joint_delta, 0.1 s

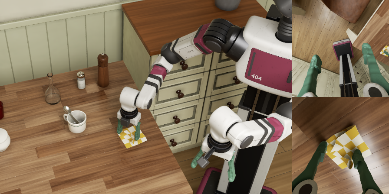R joints -22 42 99 42 -76 0, 210 -478 18, 0 1 -100, 2 100 1, 64. L joints 91 -5 31 -162 114 -149, 523 -66 387, 0 0 -100, 0 -100 0, 100. Torso joints 840. Camera 1413 52 1532, -66 -26 -70, -40 91 5

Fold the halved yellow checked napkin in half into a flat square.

R498503503500500502499 L503499494500497500500
